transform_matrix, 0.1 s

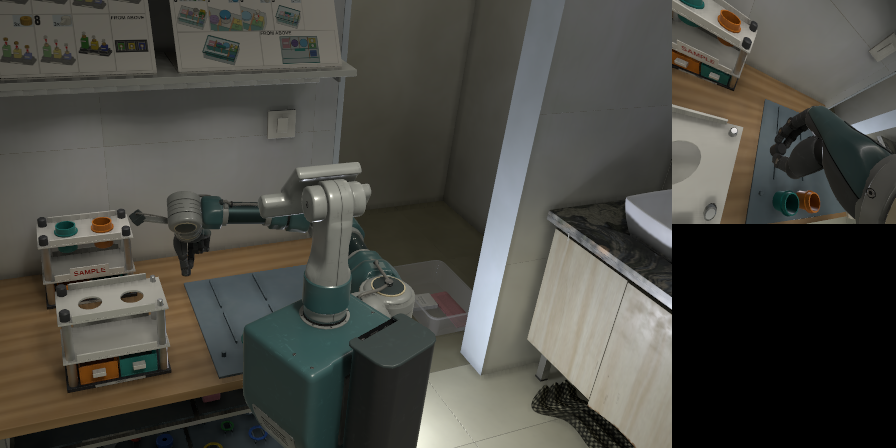R 610 -102 231, 0 0 -100, 76 -65 -1, 14, tips 15 30 124, 24 60 125, 6 60 125, -10 43 56, -22 42 51. Base. Camera -563 638 1092, 61 -64 -47, -70 -71 7
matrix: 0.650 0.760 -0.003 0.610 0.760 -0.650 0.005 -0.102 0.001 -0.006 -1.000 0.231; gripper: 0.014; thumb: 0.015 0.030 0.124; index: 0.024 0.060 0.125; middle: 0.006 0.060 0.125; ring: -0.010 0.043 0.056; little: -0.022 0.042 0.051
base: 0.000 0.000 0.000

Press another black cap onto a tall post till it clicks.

matrix: 0.630 0.777 0.005 0.640 0.777 -0.630 0.006 -0.061 0.008 0.000 -1.000 0.250; gripper: 0.000; thumb: 0.016 0.041 0.121; index: 0.023 0.053 0.124; middle: 0.006 0.053 0.123; little: -0.021 0.041 0.051
